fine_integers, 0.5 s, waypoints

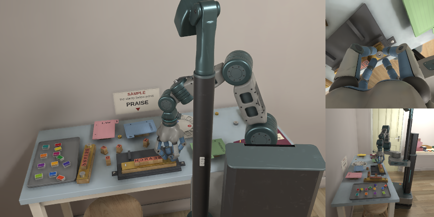R 283 280 62, 0 0 -100, -90 -44 0, 29, tips 0 -24 157, 24 0 157, 0 24 157, -24 0 157. Base. Camera -758 192 920, 85 9 -52, 8 -100 -4
28267,27980,6215,26654,-16582,-56,2883,0,-2404,15720,2382,0,15719,0,2379,15692,-2368,0,15730,0,0,0

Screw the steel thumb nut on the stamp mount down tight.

28304,27922,5497,30174,-8762,-10,2863,0,-2326,15720,2329,0,15701,0,2328,15686,-2404,0,15744,-5,0,5
